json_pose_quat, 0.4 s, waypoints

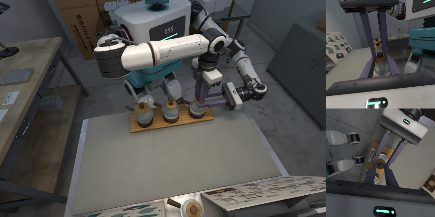R 424 -49 144, 0 0 -100, 97 -26 0, 29. L 424 -47 116, -55 -83 -12, -83 55 0, 41. Base. Camera 692 -431 648, -51 34 -79, 61 79 -4
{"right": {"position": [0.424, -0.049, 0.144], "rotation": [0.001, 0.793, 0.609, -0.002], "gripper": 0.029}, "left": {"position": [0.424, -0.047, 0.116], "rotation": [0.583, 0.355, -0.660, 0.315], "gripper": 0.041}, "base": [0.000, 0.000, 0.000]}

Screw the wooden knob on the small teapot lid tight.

{"right": {"position": [0.424, -0.049, 0.143], "rotation": [0.002, 0.467, 0.884, 0.000]}, "left": {"rotation": [0.583, 0.354, -0.660, 0.315], "gripper": 0.036}}
